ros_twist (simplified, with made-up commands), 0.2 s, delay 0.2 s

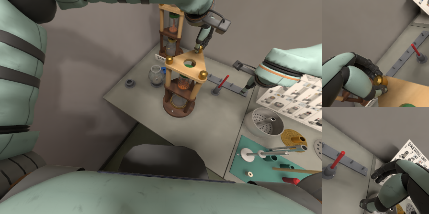R 411 -313 971, 0 0 -100, 65 -76 0, 45, tips 12 11 104, 20 68 105, 6 68 105. L 492 -104 1079, 0 0 -100, -82 58 0, 16, tips 13 -24 104, 20 -53 105, 6 -53 105. Base. Head 4 55. Camera 141 3 1323, 43 4 -90, 7 -100 -1

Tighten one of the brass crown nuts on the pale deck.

right_twist: {linear: {x: 0.000, y: 0.000, z: 0.000}, angular: {x: 0.00, y: 0.00, z: 0.00}}
right_gripper: {position: 0.045}
right_thumb: {thumb_x: 0.000, thumb_y: 0.000, thumb_z: 0.000}
right_index: {index_x: 0.000, index_y: 0.000, index_z: 0.000}
right_middle: {middle_x: 0.000, middle_y: 0.000, middle_z: 0.000}
left_twist: {linear: {x: 0.004, y: 0.000, z: 0.000}, angular: {x: 0.00, y: 0.00, z: -0.27}}
left_gripper: {position: 0.001}
left_thumb: {thumb_x: 0.001, thumb_y: -0.017, thumb_z: -0.006}
left_index: {index_x: -0.002, index_y: 0.011, index_z: 0.000}
left_middle: {middle_x: -0.003, middle_y: 0.005, middle_z: -0.004}
cmd_vel: {linear: {x: 0.000, y: 0.000}, angular: {z: 0.00}}
head: {pan: 0.00, tilt: 0.00}
